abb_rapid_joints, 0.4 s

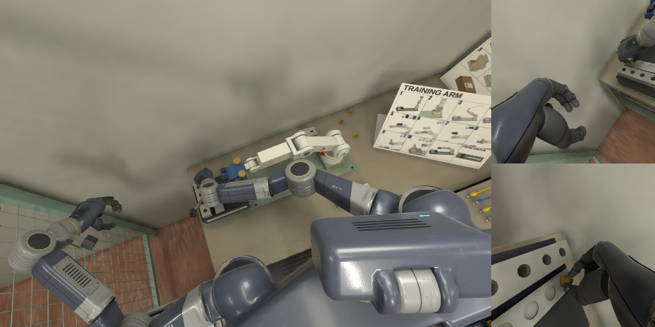R joints -42 70 -76 31 28 -64 50, 500 277 109, 16 -23 -96, 86 50 2, 2, tips 15 35 124, 16 60 125, 7 45 63, -10 43 56, -22 42 51. L joints 90 87 -60 67 103 -92 -46, 405 560 360, 0 -1 -100, -91 42 0, 34, tips 15 -22 124, 24 -71 125, 6 -71 125, -10 -40 66, -21 -39 60. Torso joints 599. Base. Camera 96 128 1065, 41 -2 -91, -33 -94 -13
T_ROB_R: MoveAbsJ [-41.9,70.5,-76.0,30.9,28.0,-64.2,49.5], vmax, fine, tool0;
T_ROB_R: g_MoveTo 2.4;
T_ROB_R: Set_thumb [15.3,35.1,124.3];
T_ROB_R: Set_index [15.7,60.0,125.2];
T_ROB_R: Set_middle [6.9,45.1,62.8];
T_ROB_R: Set_ring [-10.0,43.1,55.6];
T_ROB_R: Set_little [-21.9,42.4,50.7];
T_ROB_L: MoveAbsJ [90.3,86.7,-59.6,66.5,102.8,-91.6,-46.1], vmax, fine, tool0;
T_ROB_L: g_MoveTo 33.6;
T_ROB_L: Set_thumb [15.5,-22.3,124.5];
T_ROB_L: Set_index [23.7,-70.9,125.2];
T_ROB_L: Set_middle [6.1,-71.0,125.0];
T_ROB_L: Set_ring [-9.7,-40.4,66.1];
T_ROB_L: Set_little [-21.0,-39.3,59.6];
Set_torso [598.5];
Set_base [0.0,0.0,0.0];

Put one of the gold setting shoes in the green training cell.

T_ROB_R: MoveAbsJ [-42.2,70.1,-76.0,30.1,27.8,-63.5,49.6], vmax, fine, tool0;
T_ROB_R: g_MoveTo 0.2;
T_ROB_R: Set_thumb [18.3,46.1,121.3];
T_ROB_R: Set_index [17.5,50.4,121.8];
T_ROB_R: Set_middle [6.9,45.1,62.7];
T_ROB_R: Set_ring [-10.1,43.4,55.5];
T_ROB_R: Set_little [-21.4,41.9,51.1];
T_ROB_L: g_MoveTo 33.9;
T_ROB_L: Set_thumb [15.3,-22.2,124.1];
T_ROB_L: Set_middle [6.1,-70.5,124.9];
T_ROB_L: Set_ring [-9.8,-40.4,66.1];
T_ROB_L: Set_little [-20.8,-39.3,59.7];
